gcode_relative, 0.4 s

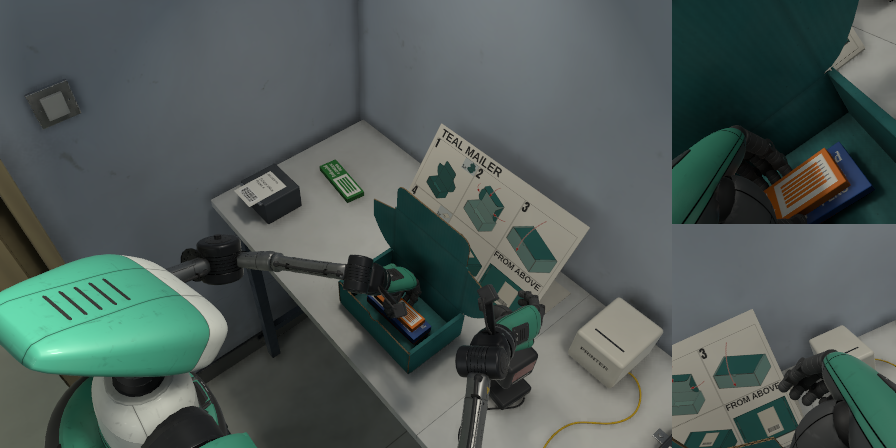R 657 -207 1086, 41 72 -55, 85 -52 -4, 60, tips 15 9 125, 21 84 126, 4 84 125, -12 85 122, -28 87 110. L 587 -10 901, 0 -1 -100, -100 -1 0, 36, tips 15 -20 124, 21 -71 126, 4 -71 125, -12 -71 122, -27 -67 109. Base. Camera 59 -548 2030, 37 55 -75, 79 -61 -5

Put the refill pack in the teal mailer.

T1 G91 G1 X-0.9 Y41.2 Z37.9 A-35.6 B-15.0 C25.7 S60.3
T2 G91 G1 X-2.5 Y0.7 Z25.4 A0.0 B0.0 C0.0 S42.3
T2 M100 (thumb) -0.4 4.5 0.3
T2 M100 (index) 0.1 -4.8 -0.6
T2 M100 (middle) -0.1 -4.7 0.2
T2 M100 (ring) -1.3 -5.0 0.4
T2 M100 (little) -0.1 -4.5 0.0
